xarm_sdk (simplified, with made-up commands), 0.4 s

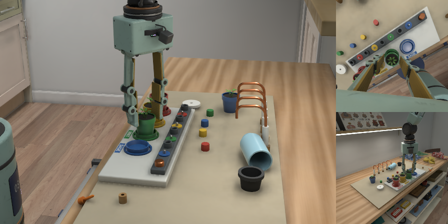R 488 -119 952, 0 0 -100, -87 -48 0, 61. Base. Camera 348 -1257 1412, 16 91 -37, 98 -17 -1
arm.set_servo_cartesian([487.6, -118.9, 952.5, -180.0, 0.2, -61.0])
arm.set_gripper_position(297)
base.move(0.0, 0.0, 0.0)

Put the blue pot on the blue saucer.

arm.set_servo_cartesian([497.1, -113.5, 992.9, -180.0, 0.1, -61.0])
arm.set_gripper_position(316)
base.move(-0.1, -0.1, 0.0)
